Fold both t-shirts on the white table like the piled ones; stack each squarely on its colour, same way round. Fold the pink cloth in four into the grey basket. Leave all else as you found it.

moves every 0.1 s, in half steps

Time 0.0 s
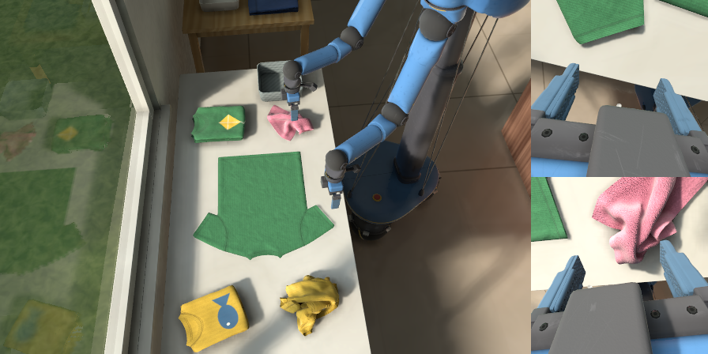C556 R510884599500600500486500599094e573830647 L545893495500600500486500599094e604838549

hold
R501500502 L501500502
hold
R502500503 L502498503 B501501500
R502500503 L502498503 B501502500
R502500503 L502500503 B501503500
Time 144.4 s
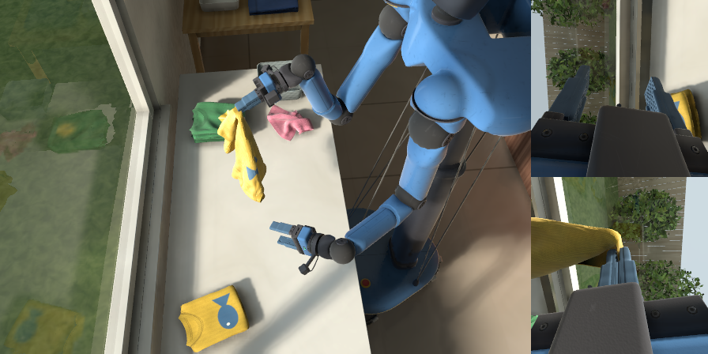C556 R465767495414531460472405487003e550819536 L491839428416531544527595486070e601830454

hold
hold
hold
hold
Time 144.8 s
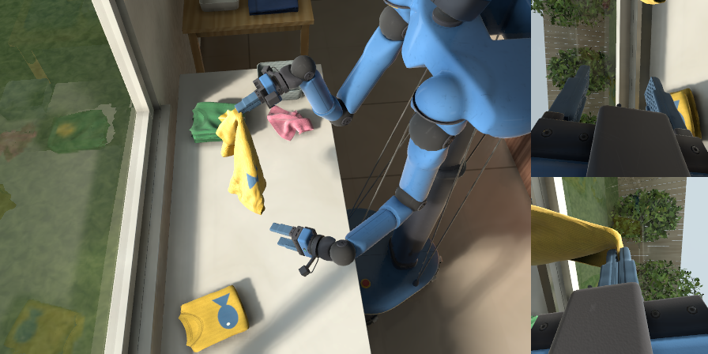C556 R465767495414531460472405487003e550819536 L491839428416531544527595486070e601830454

hold
hold
hold
hold
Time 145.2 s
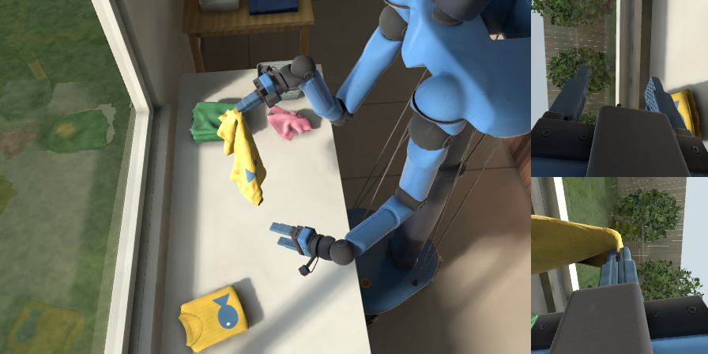C556 R465767495414531460472405487003e550819536 L491839428416531544527595486070e601830454

hold
hold
hold
hold
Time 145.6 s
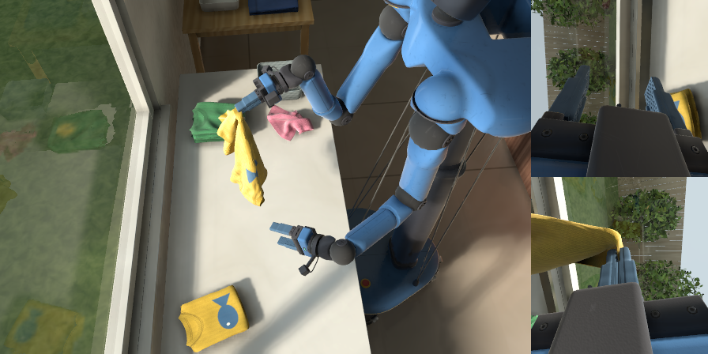C556 R465767495414531460472405487003e550819536 L491839428416531544527595486070e601830454

hold
hold
hold
hold
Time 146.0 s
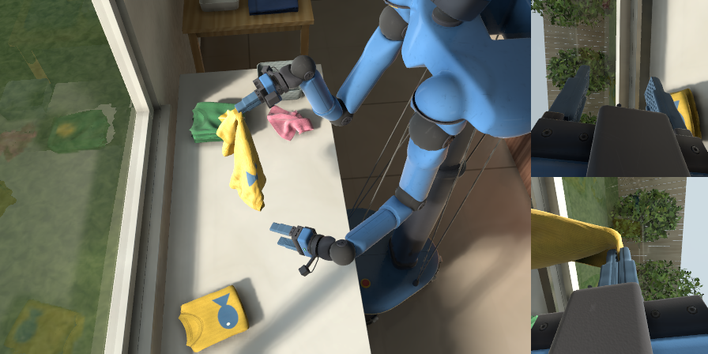C556 R465767495414531460472405487003e550819536 L491839428416531544527595486070e601830454

hold
hold
hold
hold
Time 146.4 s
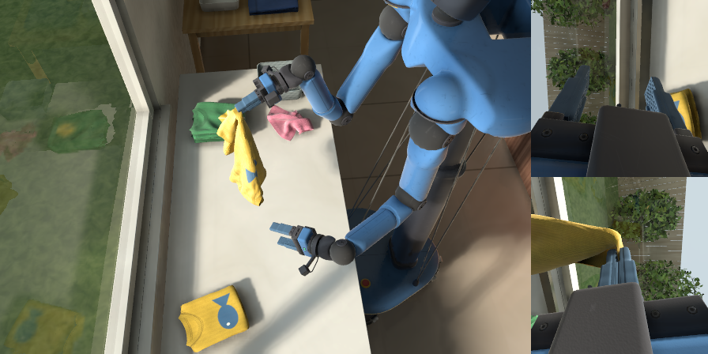C556 R465767495414531460472405487003e550819536 L491839428416531544527595486070e601830454

hold
hold
hold
hold
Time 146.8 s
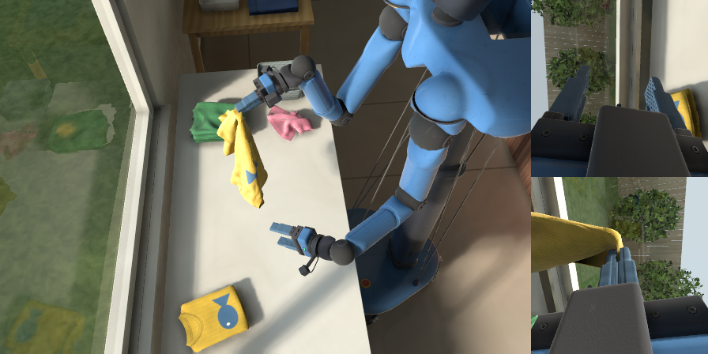C556 R465767495414531460472405487003e550819536 L491839428416531544527595486070e601830454

hold
hold
hold
hold
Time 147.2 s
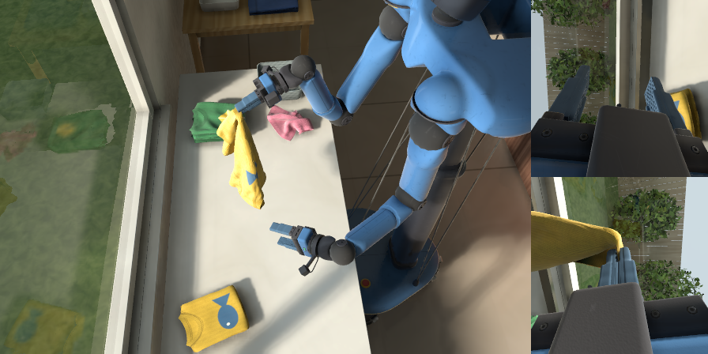C556 R465767495414531460472405487003e550819536 L491839428416531544527595486070e601830454

hold
hold
hold
hold
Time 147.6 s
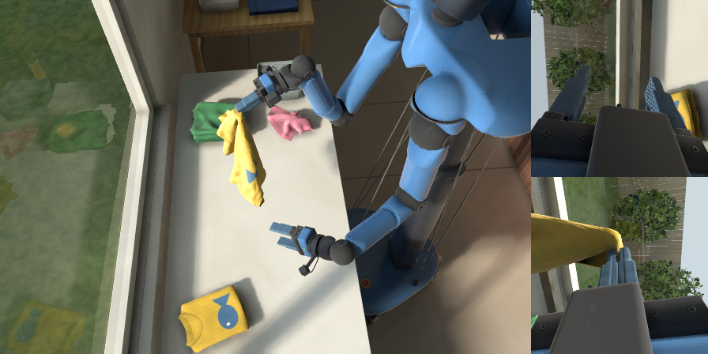C556 R465767495414531460472405487003e550819536 L491839428416531544527595486070e601830454

hold
hold
hold
hold
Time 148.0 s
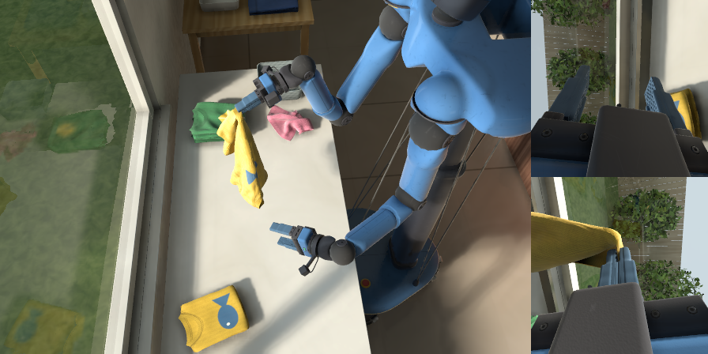C556 R465767495414531460472405487003e550819536 L491839428416531544527595486070e601830454

hold
hold
hold
hold
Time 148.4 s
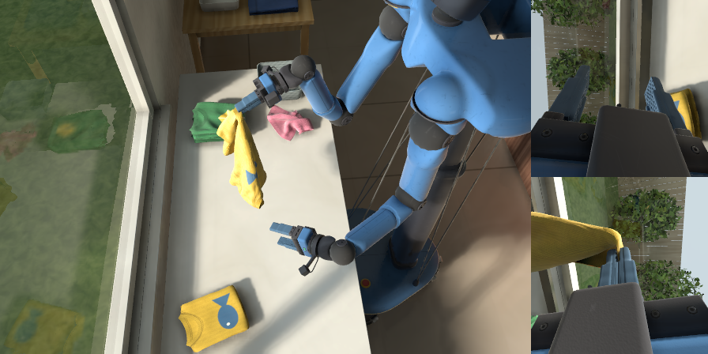C556 R465767495414531460472405487003e550819536 L491839428416531544527595486070e601830454

hold
hold
hold
hold
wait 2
